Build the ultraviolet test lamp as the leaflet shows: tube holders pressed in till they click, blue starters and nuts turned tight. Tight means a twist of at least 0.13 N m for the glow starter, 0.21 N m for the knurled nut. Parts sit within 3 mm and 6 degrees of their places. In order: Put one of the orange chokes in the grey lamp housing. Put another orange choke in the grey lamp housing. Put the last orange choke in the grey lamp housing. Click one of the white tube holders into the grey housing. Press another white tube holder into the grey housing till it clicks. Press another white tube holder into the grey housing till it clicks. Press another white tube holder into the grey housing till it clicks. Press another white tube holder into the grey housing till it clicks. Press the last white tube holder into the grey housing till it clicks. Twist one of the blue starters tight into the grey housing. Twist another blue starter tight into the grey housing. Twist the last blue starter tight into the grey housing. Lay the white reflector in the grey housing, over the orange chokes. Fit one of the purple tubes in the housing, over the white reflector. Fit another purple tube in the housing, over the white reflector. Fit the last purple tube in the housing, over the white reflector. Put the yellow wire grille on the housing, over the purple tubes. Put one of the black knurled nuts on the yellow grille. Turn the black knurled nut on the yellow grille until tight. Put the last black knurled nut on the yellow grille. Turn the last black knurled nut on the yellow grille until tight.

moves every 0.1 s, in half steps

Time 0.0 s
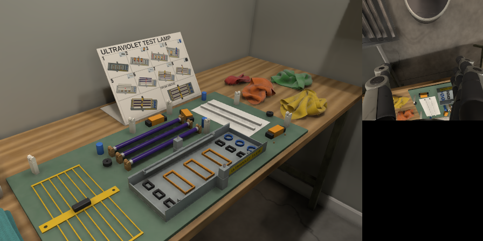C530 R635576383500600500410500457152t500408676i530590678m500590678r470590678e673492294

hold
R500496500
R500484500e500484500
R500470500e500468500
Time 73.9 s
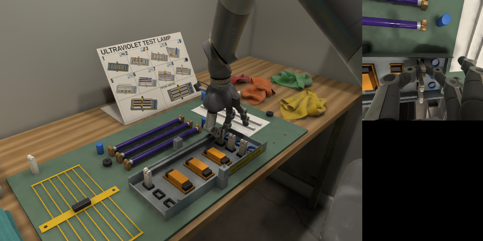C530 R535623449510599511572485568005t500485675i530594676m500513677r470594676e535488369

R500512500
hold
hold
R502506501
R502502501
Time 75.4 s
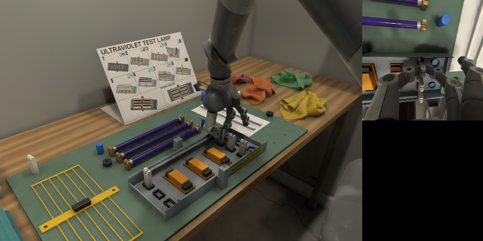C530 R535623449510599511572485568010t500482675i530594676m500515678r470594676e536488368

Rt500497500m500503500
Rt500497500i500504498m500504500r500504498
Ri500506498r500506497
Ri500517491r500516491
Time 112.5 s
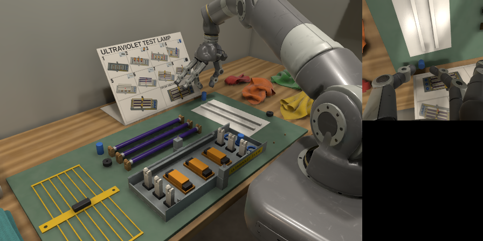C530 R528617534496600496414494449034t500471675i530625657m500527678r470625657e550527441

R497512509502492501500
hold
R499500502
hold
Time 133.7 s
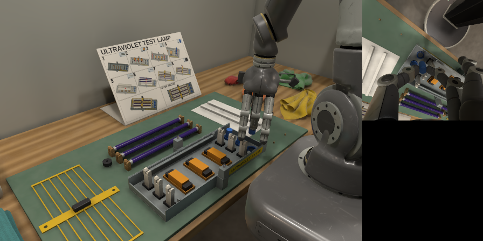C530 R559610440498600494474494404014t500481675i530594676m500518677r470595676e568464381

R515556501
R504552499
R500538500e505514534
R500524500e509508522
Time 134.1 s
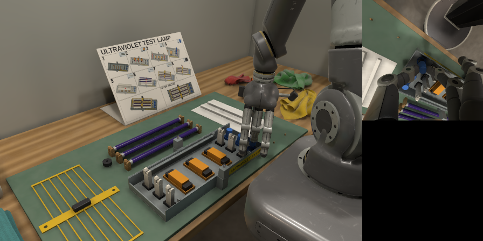C530 R560620440498600494474494404014t500481675i530594676m500518677r470595676e568468391

R500510500e505502510
hold
hold
hold
hold
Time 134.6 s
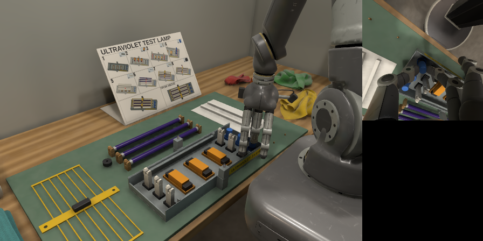C530 R560621440498600494474494404014t500481675i530594676m500518677r470595676e569468392

hold
hold
R500502500
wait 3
R500504500
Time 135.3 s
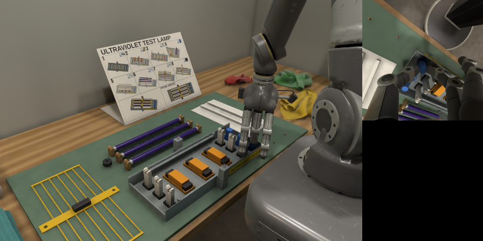C530 R560621440498600494474494404014t500481675i530594676m500518677r470595676e569468393

R500510500
R499516502e508508513
R499518502e513508517
R500516500e509506516
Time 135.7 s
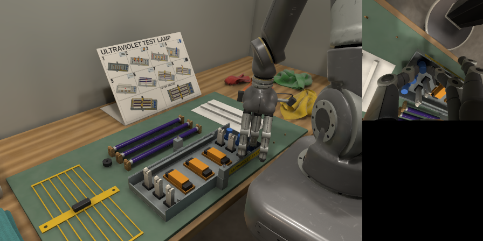C530 R560625440499600494474494404014t500481675i530594676m500518677r470595676e570470396

R500512500e507504511
hold
R498508499503500499500
hold
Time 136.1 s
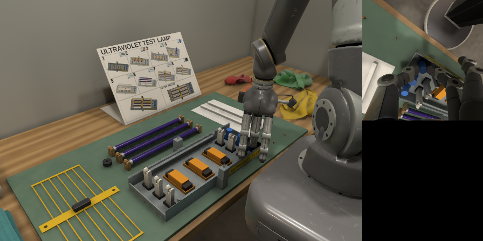C530 R560625440498600493473493404014t500481675i530594676m500518677r470596675e571470397

hold
R498508499496510501500e510506514
R499510502486524503500e523514530
R501512503473536511500
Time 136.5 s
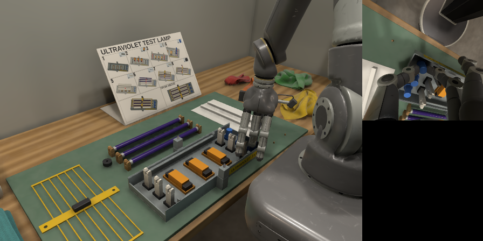C530 R560625440494599486462485409014t500482674i530594676m500519677r470595676e574471400

R501514503466546518500
R502514501476550515500e550528539
R499512497489552507500e540512512
R496512494497552503500e522502497
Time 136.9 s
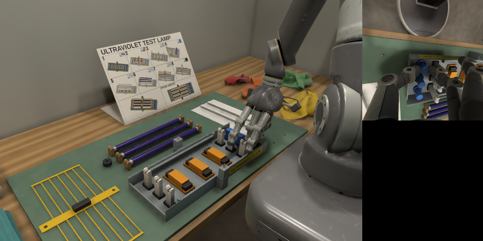C530 R561626441479595479433470432013t500484673i530594676m500521678r470595676e583476406

R496512494499550502500
R496510494499550502500
R495510496497550501500
R495510496497542501500
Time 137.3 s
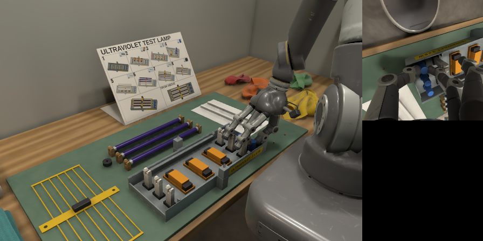C530 R561626440473595487414470458013t500484673i530594676m500521679r470595676e585474402

R494510498499530502500t500518492m500464482
R492508497t500506498m500487496
R492504499499500502500t500499500m500501500
R492500499497480501500t500498500m500502500
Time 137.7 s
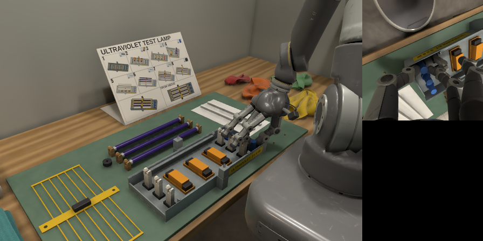C530 R561626440471595490410470468017t500482673i530594676m500522679r470595676e585473400

R492500499497460501500t500497500m500503500
R491500501499442502500
R491500501500426500500i500502499m500502500r500502499
R494500500504420495500m500502500
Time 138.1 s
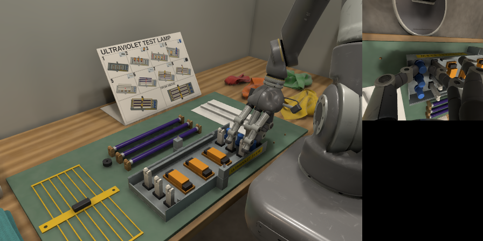C530 R560625440479595478435470430022t500478673i530595675m500524679r470596676e584475404

R494500498509422493500m500502500
R493502495511436493500m500502500e485498501
R495506496511452493500t500494503i500529482m500495500r500528482e492498497
R496506499508474496500
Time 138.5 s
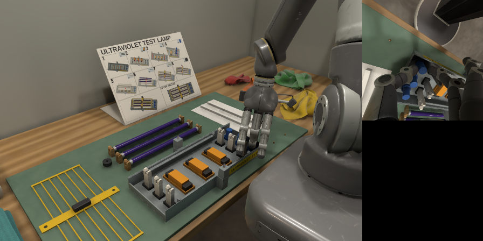C530 R560626440493598480470479407024t500476674i530612667m500523679r470612667e581475404

R498502499503492499500m500493499
R500500500m500493499r500507494
Rm500494499
Rt500503499m500496498
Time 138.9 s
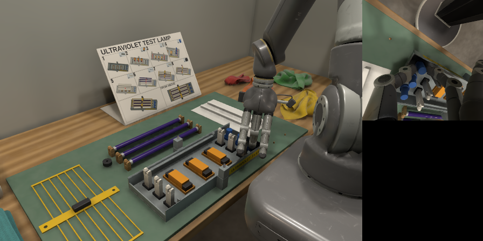C530 R560626440494598480471479407021t500473676i530624658m500517678r470624657e581475404

Rt500512496i500498502m500483493r500496503
Rt500522492i500495504m500469484r500493506
Rt500528487i500491507m500458475r500492506
Rt500526488i500492506m500459475r500492506
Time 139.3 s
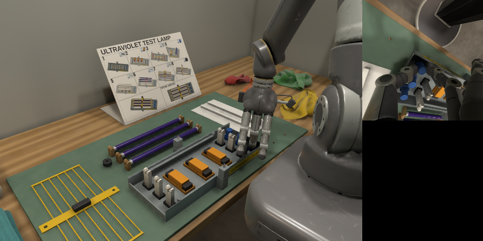C530 R560627440494598480471479407015t500478675i530617663m500516677r470617663e581475404

Rt500527488i500492506m500458475r500492506
Ri500492505r500492505
Ri500492505r500492505
Ri500492505r500492505
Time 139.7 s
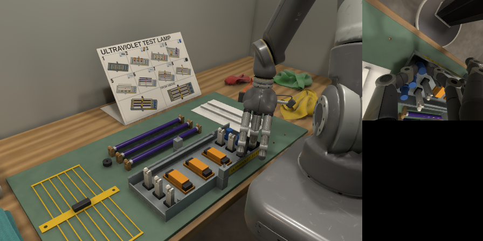C530 R560627440494598480471479407014t500478675i530608670m500516677r470607669e581475404

Ri500492505r500492505
R499498502500502500500i500492505r500492505
R501500503497510501500t500526488i500494503r500492504
R501500503493522502500
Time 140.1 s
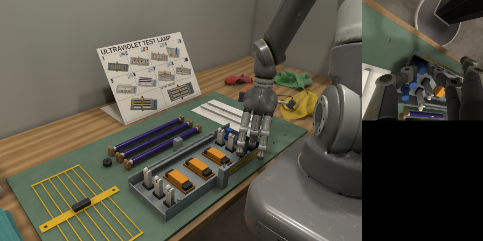C530 R560627440492598479466478409014t500478674i530599675m500516677r470598675e581475405

R503502503487536506500
R503504503484546509500i500497501m500457474r500498501
R504502501489550507500
R502502501497550503500
